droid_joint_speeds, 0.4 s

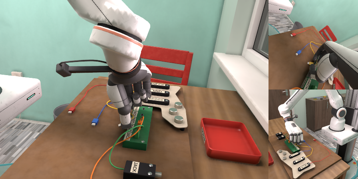R joints 17 23 109 -116 -79 57, 540 -9 792, 17 6 -98, -20 98 2, 8, tips 24 46 155, 25 88 156, 9 62 105, -14 57 94, -30 55 84. Torso joints 397. Base. Camera 621 -515 1106, -12 91 -40, 99 15 6

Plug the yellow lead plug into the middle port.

[0.03, -0.05, 0.13, 0.07, 0.13, -0.42, 0.94, 0.000, 0.000, 0.000, 0.000, 0.000, 0.000, 0.000, 0.000, 0.000, 0.000, 0.000, 0.000, 0.000, 0.000, 0.000, 0.000, 0.000, 0.000, 0.000]
